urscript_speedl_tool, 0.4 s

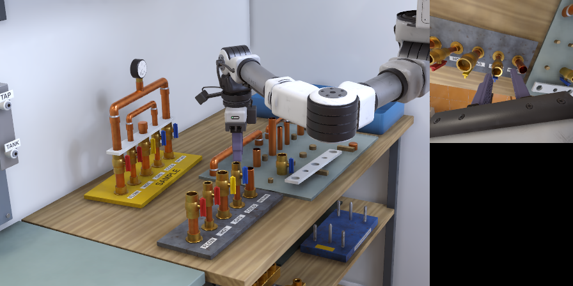R 32 607 1582, 0 100 1, 9 -1 100, 35. Base. Camera 756, -1 34 94, 100 4 0

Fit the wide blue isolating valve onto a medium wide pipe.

speedl(in_tool([-0.086, 0.176, 0.006, 0.00, 0.01, 0.00]), a=5)
rq_move(155)
set_base([0.000, 0.000, 0.000])
